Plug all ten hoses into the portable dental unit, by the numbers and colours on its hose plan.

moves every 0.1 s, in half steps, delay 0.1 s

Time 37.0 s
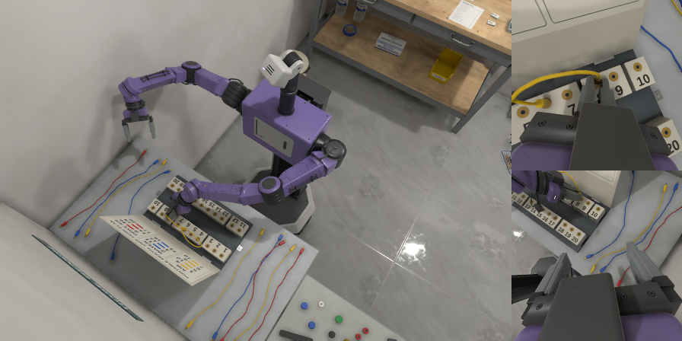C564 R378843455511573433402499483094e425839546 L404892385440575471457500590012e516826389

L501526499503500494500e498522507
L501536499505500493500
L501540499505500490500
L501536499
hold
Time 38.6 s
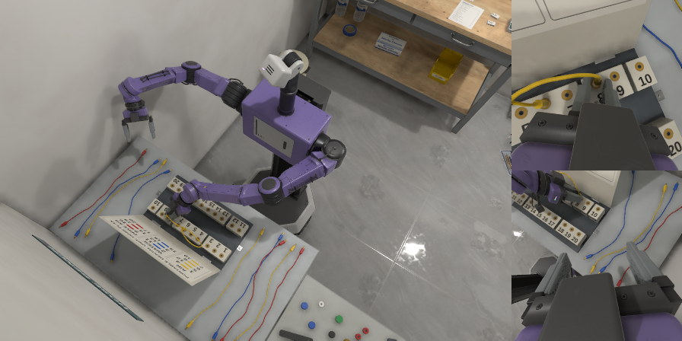C564 R378843455511573433402499483094e425839546 L404894385441575472457500590022e516827389

hold
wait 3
L519468510501500499500
L541432519503500497500e529446455
L559390527507498496500e546416440
L574370525513496491500e557412438
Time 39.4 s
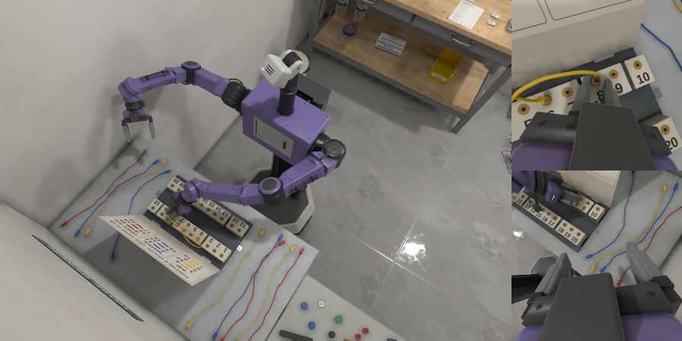C564 R378843455511573433402499483094e425839546 L406890386441576472457500590022e518824387

L597382509528488483500e566420435
L622410489543480472500e582438429
L646458465554470465500e593460424
L660496450562464458533e597486426
L669522442562464452500e597504431
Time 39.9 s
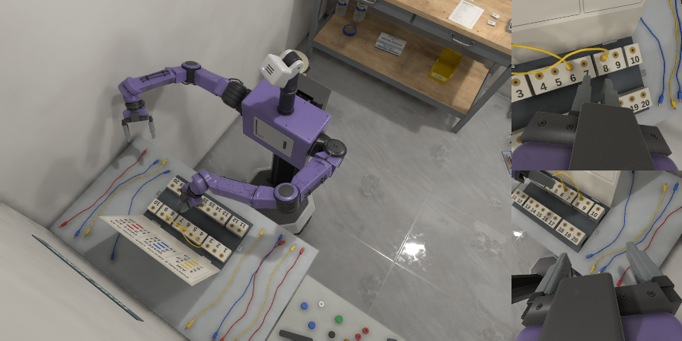C564 R378843456511573432402499483094e425839546 L425871387453586482448489585022e531809374

L673530441562464449500e594512440
L676526447561470445500e593514448
L679518454560474444500e593510457
L682508460561482442500e587510465
L686500464563486441500e582508472
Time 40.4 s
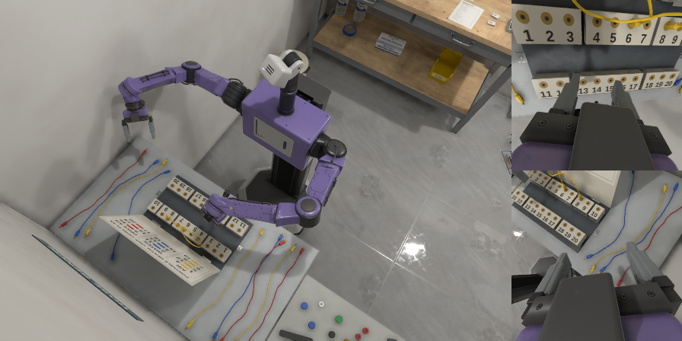C564 R378843455511573433402499483094e425839546 L454875377480598509427479566055e550811362

L687498469564490440500e573512477
L683504473566492438500e563514483
L670528476566492438500e537526488
L648554479563494438500e512540495
L610576485552494445500e482554500
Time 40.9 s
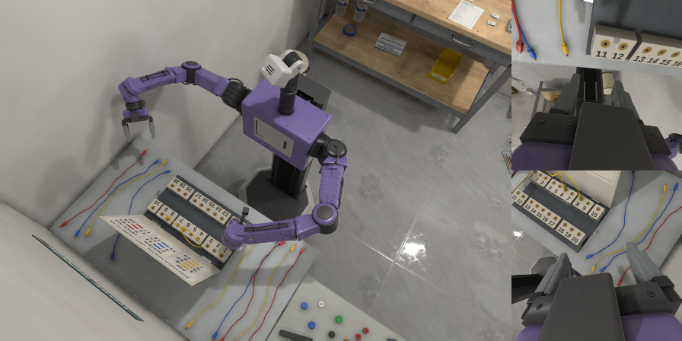C564 R378843455511573433402499483094e425839546 L493876371517584551414487550055e564813357

L571584490538496455500e460560504
L536566495523498471500e463548507
L517540498
L507516502505500493500
hold
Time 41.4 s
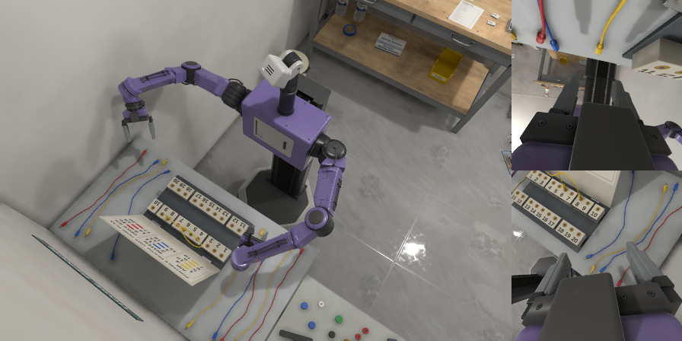C564 R378843455511573433402499483094e425839546 L507889368536561571411499545055e560822357

hold
hold
L504520504500500500467
L508540512499498501500
L510558518
